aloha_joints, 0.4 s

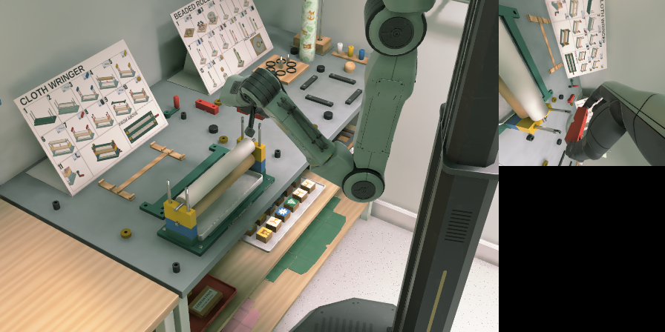R joints -6 -3 142 -52 -104 -20, 410 -154 236, -24 -66 -71, 94 -35 0, 51, tips 19 8 148, 20 103 150, 8 54 76, -13 51 68. Torso joints 673. Base. Camera 112 1189 1119, 17 -77 -62, -98 -22 0
[-0.101, -0.052, 2.487, -0.914, -1.815, -0.347, 0.45, 0.019, 0.008, 0.148, 0.020, 0.103, 0.150, 0.008, 0.054, 0.076, -0.013, 0.051, 0.068, 0.673, 0.000, 0.000, 0.000]

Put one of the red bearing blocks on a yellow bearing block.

[-0.100, -0.047, 2.492, -0.915, -1.822, -0.356, 0.31, 0.020, 0.026, 0.147, 0.020, 0.086, 0.150, 0.008, 0.054, 0.076, -0.013, 0.050, 0.068, 0.658, 0.000, 0.000, 0.000]
